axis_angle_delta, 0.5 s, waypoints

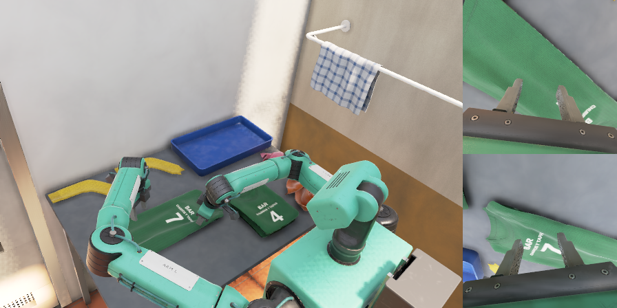R 561 18 96, 37 -3 -93, -40 90 -19, 55. L 719 190 92, -3 -3 -100, 44 -90 1, 55. Base. Camera -137 622 1100, 55 -57 -61, -66 -74 9

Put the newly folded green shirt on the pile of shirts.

right position: 3.7 10.4 -4.1; rotation: 0.37 0.00 -0.93 27.1
left position: 3.8 -5.6 -3.7; rotation: -0.03 0.26 -0.97 28.5
base: 0.0 0.0 0.0
